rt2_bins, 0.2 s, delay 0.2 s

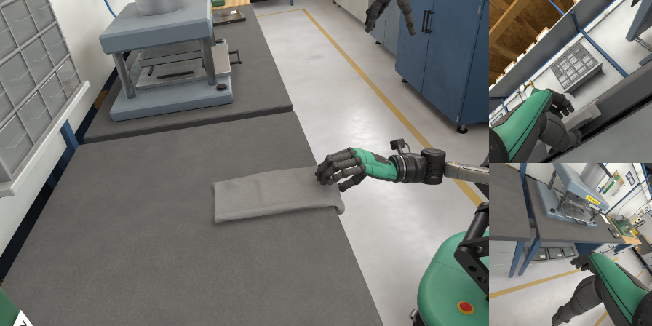R 428 48 379, 0 0 -100, 100 0 0, 96, tips 15 -12 123, 21 106 124, 4 106 125, -13 107 122, -28 104 102. L 366 472 178, 61 62 -50, -36 -35 -86, 39, tips 15 -20 124, 21 -74 125, 4 -74 125, -12 -74 122, -27 -76 109. Camera 14 1053 706, 60 -57 -56, -75 -65 -14

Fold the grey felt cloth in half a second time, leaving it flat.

0 128 128 128 128 128 128 0 128 128 128 128 128 128 128 128 128 128 128 128 128 128 128 127 126 133 128 128 128 181 128 128 128 128 130 128 128 132 128 128 130 128 128 129 128
